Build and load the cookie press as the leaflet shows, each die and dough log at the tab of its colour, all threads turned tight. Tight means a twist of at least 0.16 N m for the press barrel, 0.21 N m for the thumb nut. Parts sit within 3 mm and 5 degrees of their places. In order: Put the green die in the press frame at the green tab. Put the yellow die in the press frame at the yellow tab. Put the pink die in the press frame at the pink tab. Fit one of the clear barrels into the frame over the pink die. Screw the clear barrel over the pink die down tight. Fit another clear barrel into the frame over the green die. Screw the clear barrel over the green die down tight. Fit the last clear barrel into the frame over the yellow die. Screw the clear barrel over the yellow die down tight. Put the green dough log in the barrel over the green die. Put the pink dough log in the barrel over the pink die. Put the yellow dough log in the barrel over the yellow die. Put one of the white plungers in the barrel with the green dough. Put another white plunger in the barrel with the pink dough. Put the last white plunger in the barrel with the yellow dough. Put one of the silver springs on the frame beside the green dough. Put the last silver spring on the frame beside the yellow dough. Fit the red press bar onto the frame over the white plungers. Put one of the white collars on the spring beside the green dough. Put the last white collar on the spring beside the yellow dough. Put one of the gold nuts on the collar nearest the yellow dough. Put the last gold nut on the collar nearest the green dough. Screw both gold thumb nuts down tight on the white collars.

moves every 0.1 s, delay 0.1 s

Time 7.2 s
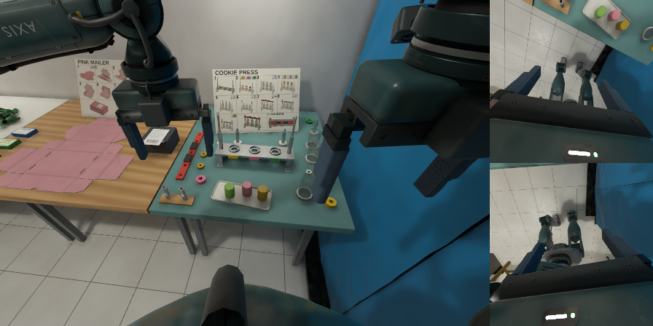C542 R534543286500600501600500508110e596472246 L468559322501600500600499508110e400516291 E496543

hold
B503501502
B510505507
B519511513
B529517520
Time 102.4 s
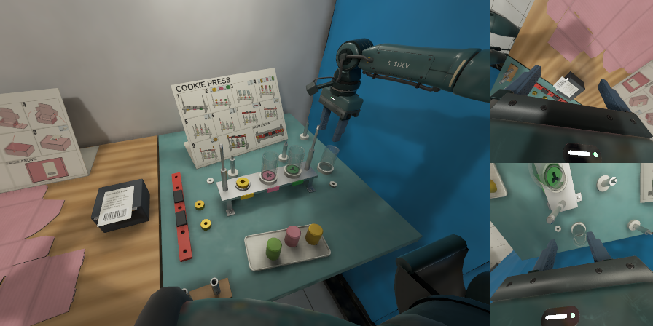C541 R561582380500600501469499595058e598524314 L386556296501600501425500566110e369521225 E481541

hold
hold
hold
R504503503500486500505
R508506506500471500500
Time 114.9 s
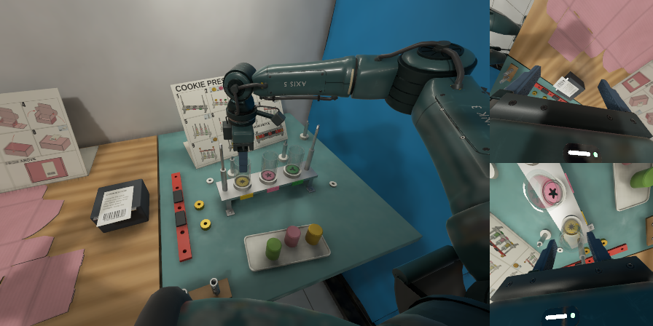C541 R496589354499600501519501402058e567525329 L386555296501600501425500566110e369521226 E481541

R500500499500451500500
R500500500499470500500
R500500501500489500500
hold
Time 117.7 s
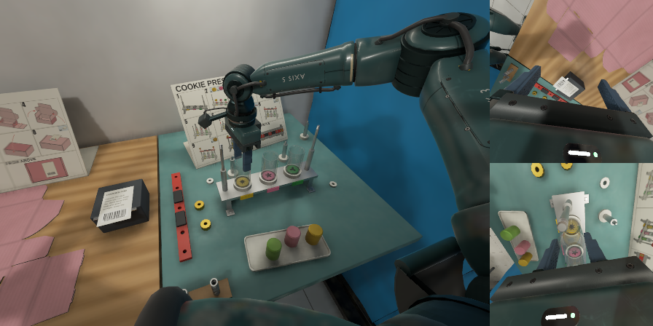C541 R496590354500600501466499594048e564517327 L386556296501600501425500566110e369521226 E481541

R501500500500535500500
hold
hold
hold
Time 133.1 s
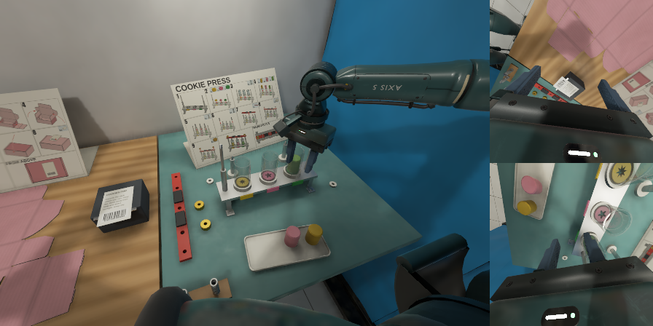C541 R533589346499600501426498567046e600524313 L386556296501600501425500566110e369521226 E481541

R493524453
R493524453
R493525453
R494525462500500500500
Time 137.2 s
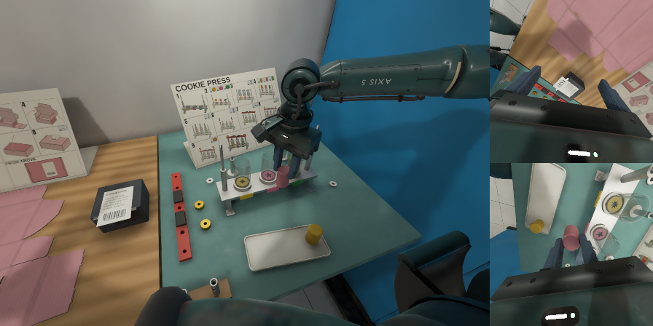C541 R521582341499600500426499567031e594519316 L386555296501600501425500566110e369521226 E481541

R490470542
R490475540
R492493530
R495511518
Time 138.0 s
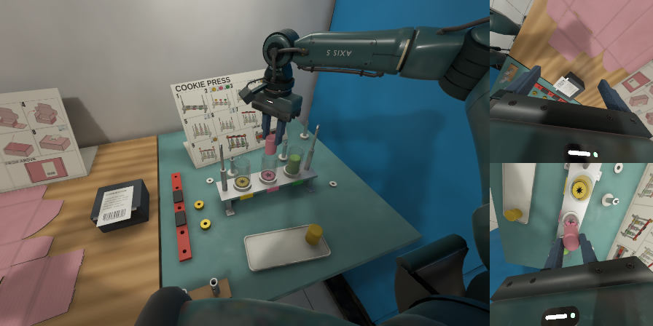C541 R516576362499600500426499567030e580518323 L386555296501600501425500566110e369521226 E481541

R500502500
hold
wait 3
R500501500
R501503500
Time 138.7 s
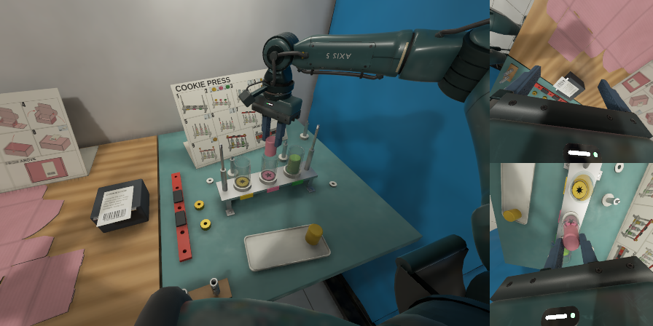C541 R516577362499600500426499567030e581518323 L386555296501600501425500566110e369521226 E481541

R501506500500500499500
R500509499
R500518499
R500525500e500506502
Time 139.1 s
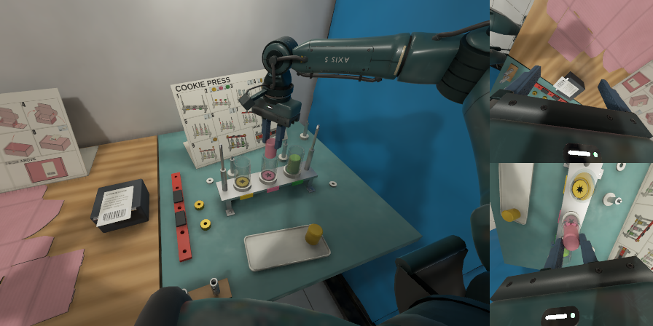C541 R516580361500600501426500567030e580519323 L386555296501600501425500566110e369521226 E481541

R500520500
R500510500
R500504500
hold
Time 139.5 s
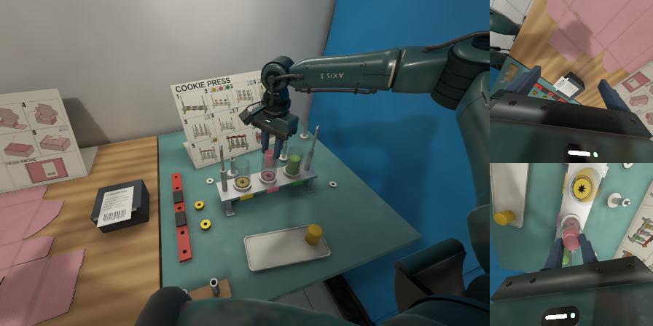C541 R516588361500600500426500567030e580522324 L386556296501600501425500566110e369521226 E481541

hold
hold
R500499500501500500516
hold
hold
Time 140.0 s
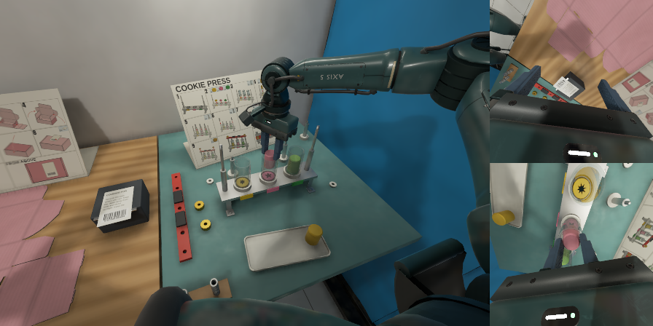C541 R516588361500600501426499567036e580522324 L386556296501600501425500566110e369521226 E481541

hold
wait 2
R500498500
R500495500
R503489495499491500500
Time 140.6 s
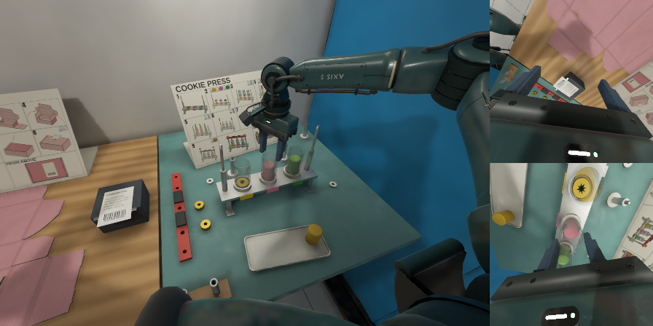C541 R516588361500600501426499567046e580522324 L386556296501600501425500566110e369521226 E481541

R509482485499477501500
R515488475500464501500
R518504469500456500500
R520517467499453500500
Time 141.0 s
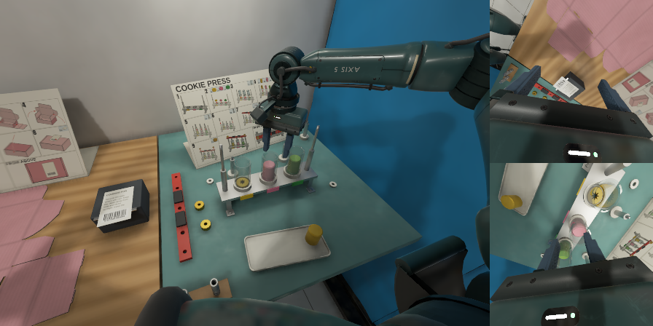C541 R520582355499600501408499540046e587521321 L386556296501600501425500566110e369521226 E481541

R520521466499452500500e527511485
R520520466500452500500e527510483
R520520466500452500500e525513483
R520521466500452500500e523513482
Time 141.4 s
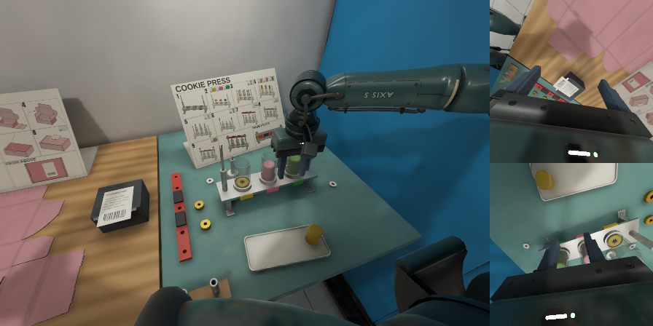C541 R528590341499600501405500469046e599525314 L386556296501600501425500566110e369521226 E481541

R520521466500452500500e523511480
R520521466499452500500
R520521467499452500500
R517523473500458500500
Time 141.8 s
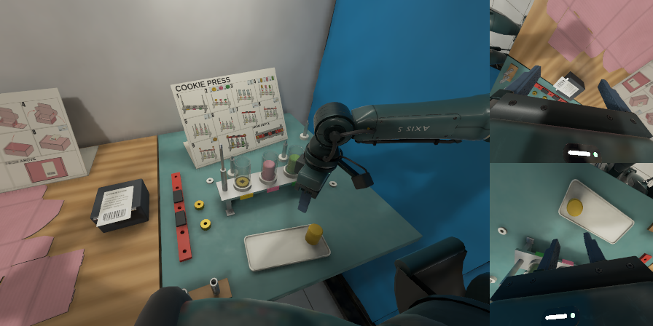C541 R537599326499600501449501414046e609531306 L386555296501600501425500566110e369521226 E481541

R510522483500469500500
R505517492500482500500
R502508498500493500500
hold
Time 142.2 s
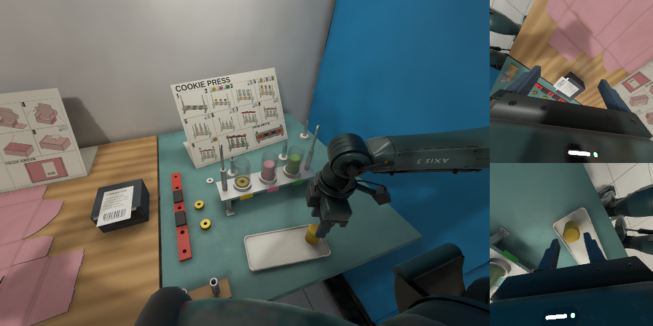C541 R543608318499600501495501400046e614536300 L386555296501600501425500566110e369521226 E481541

R500500500
hold
hold
R499505500
R499511500
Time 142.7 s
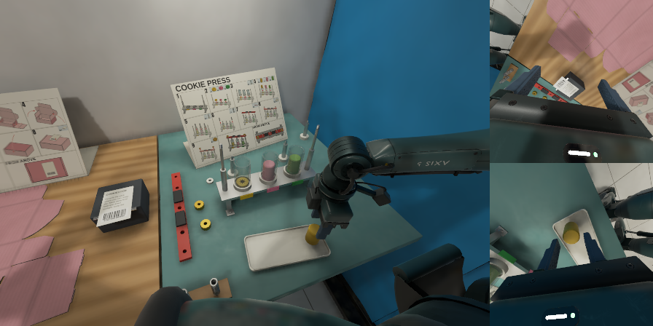C541 R543609318499600501496501400046e614536300 L386555296501600501425500566110e369521226 E481541

R500515501
R500514500
R500508500
R500503500
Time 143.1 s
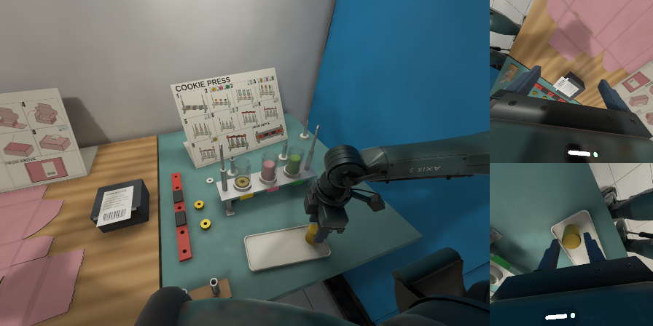C541 R542614318499600501496501400046e613537302 L386555296501600501425500566110e369521226 E481541

hold
hold
R500500500500500500497
hold
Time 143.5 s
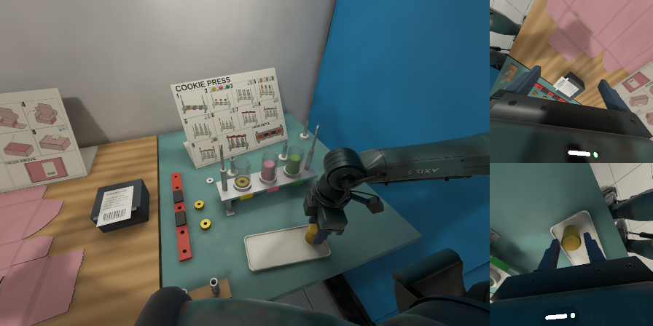C541 R542615318499600501496501400046e613537302 L386555296501600501425500566110e369521226 E481541

R500500500500500500497
hold
R500500500500500500497
hold
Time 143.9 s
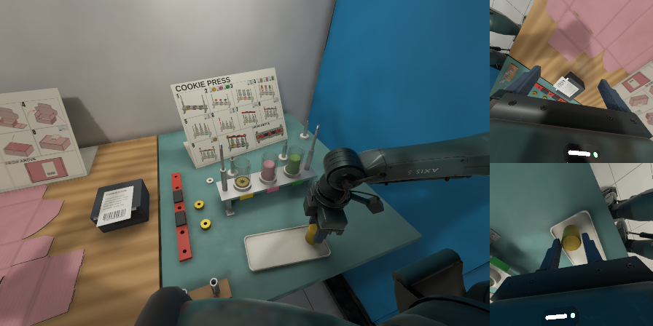C541 R542615318499600501496501400038e613537302 L386555296501600501425500566110e369521226 E481541

R500500500500500500497
hold
R500500500500500500497
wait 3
R495486504
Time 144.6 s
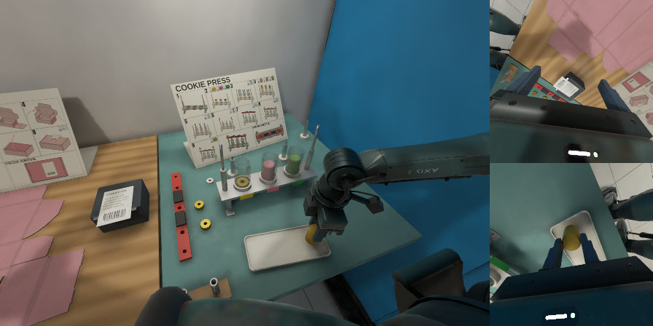C541 R542615318499600501496501400034e613537302 L386555296501600501425500566110e369521226 E481541

R489473509500500500497e492489508
R480469516e485483517
R472469522e477481524
R468469525
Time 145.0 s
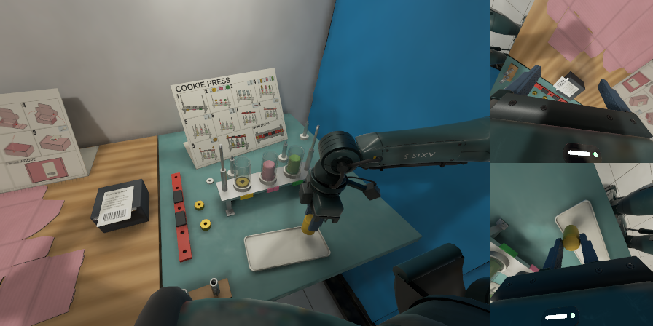C541 R538607322499600501496501400032e610534306 L386556296501600501425500566110e369521226 E481541

R468470525
R469470525
R469470525500500500497
R468469525
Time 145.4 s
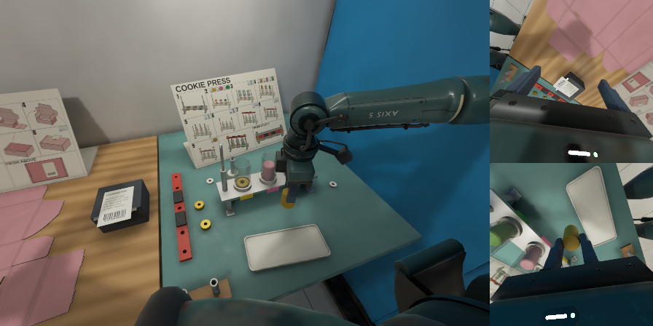C541 R524593332499600501496501400032e597526316 L386556296501600501425500566110e369521226 E481541

R469470525e467482514
R469470525
R469470526
R468473526
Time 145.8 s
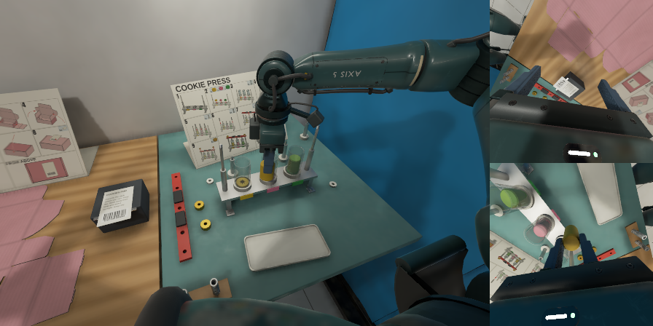C541 R510580343500600501496501400031e582519322 L386556296501600501425500566110e369521226 E481541

R468478525
R477495519
R487512511
R495517505
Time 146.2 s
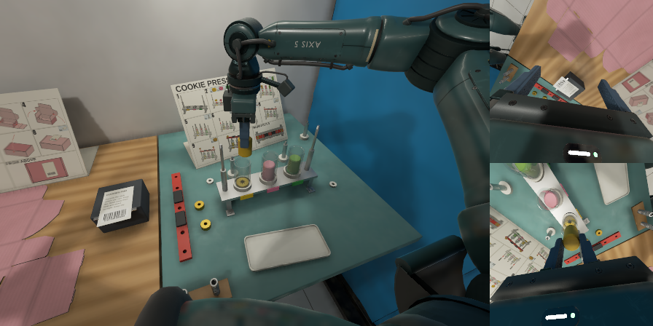C541 R497571353500600501496501400030e568516326 L386556296501600501425500566110e369521226 E481541

R499513501
R500508500
R501504500
hold
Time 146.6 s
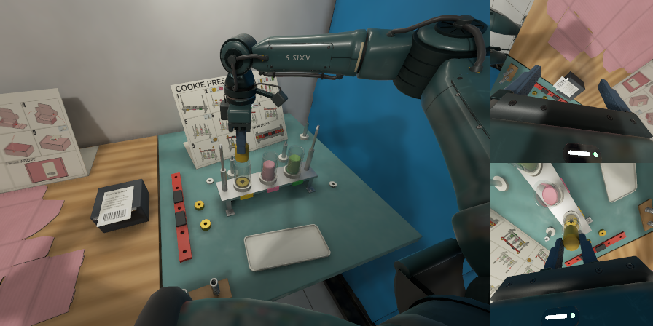C541 R496577354500600501496501400030e566518327 L386556296501600501425500566110e369521226 E481541

hold
R500500500
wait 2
R500501500
R500503499
R500505499
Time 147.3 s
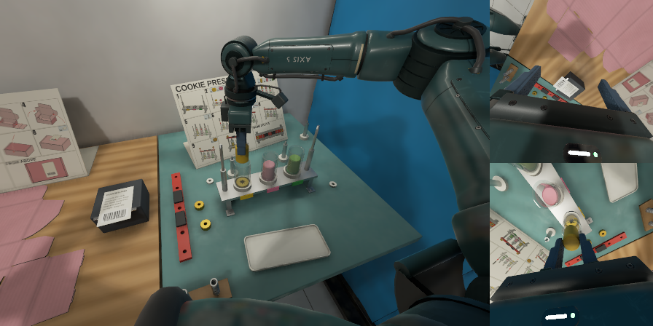C541 R496578354499600501496501400030e566519327 L386556296501600501425500566110e369521226 E481541

R500509500
R500518500
R500526500
R500520500e500505501
